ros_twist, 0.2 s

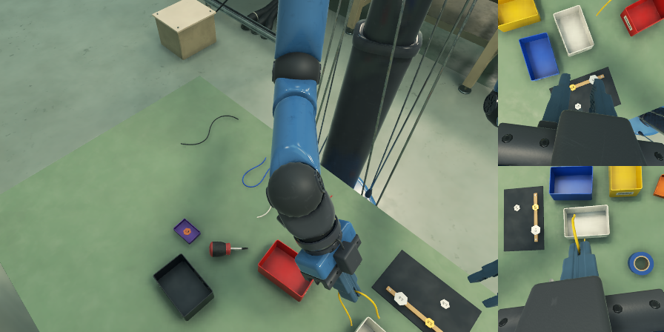R 578 -7 1048, 23 54 -81, 93 -38 1, 1. L 525 192 1079, 26 -43 -86, -86 -52 0, 28. Base. Camera 787 -114 1634, -56 -17 -81, -29 96 0

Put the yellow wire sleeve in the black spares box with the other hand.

right_twist: {linear: {x: 0.000, y: 0.000, z: 0.000}, angular: {x: 0.00, y: 0.00, z: 0.00}}
right_gripper: {position: 0.000}
left_twist: {linear: {x: 0.000, y: 0.000, z: 0.000}, angular: {x: 0.00, y: 0.00, z: 0.00}}
left_gripper: {position: 0.028}
cmd_vel: {linear: {x: 0.000, y: 0.000}, angular: {z: 0.00}}
